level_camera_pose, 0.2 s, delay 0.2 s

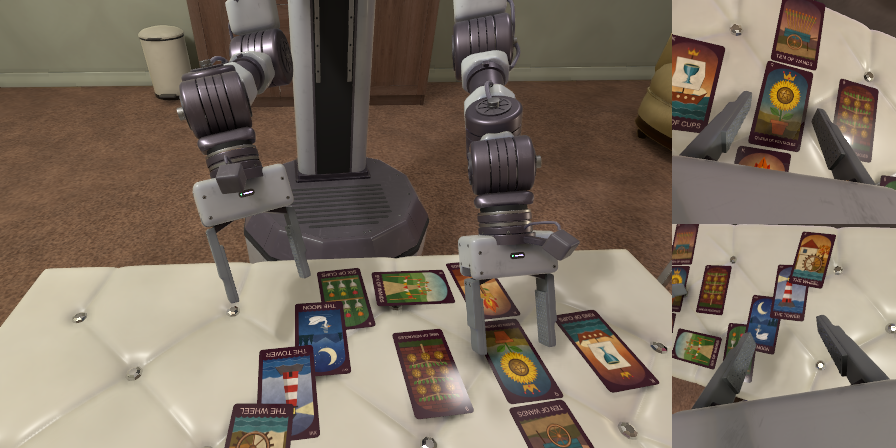R -81 355 337, 28 79 -55, -89 0 -45, 82. L 230 421 298, 8 79 -61, -99 0 -13, 81. Camera 440, 0 61 79, 100 -1 0
R480589334528579445411500455082 L557605324508579439401500487081

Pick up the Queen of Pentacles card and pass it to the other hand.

L557607325508579439401500487070
